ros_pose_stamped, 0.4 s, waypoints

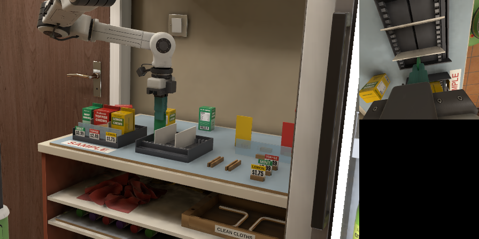R 695 25 112, 0 0 -100, -100 -1 0, 3. Base. Camera -579 -747 436, 85 47 -22, 49 -87 4
pose: {position: {x: 0.6951, y: 0.0252, z: 0.1121}, orientation: {x: -0.710, y: 0.704, z: 0.000, w: 0.002}}
gripper: {position: 0.0028}
base: {forward: 0.0000, left: 0.0000, turn_left: 0.000}

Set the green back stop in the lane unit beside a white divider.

pose: {position: {x: 0.6953, y: 0.0253, z: 0.1118}, orientation: {x: -0.710, y: 0.704, z: 0.000, w: 0.003}}
gripper: {position: 0.0178}
base: {forward: 0.0001, left: -0.0002, turn_left: 0.000}
